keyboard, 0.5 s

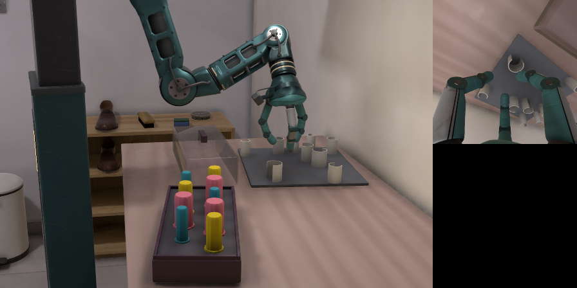R 175 380 1304, 7 100 2, -15 -1 99, 49, tips 0 -33 153, 28 16 153, -28 16 153. Base. Camera 1279, 0 29 96, 100 -1 0

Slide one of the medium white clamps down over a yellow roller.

> d66 f13 w96 i1 q13 l2
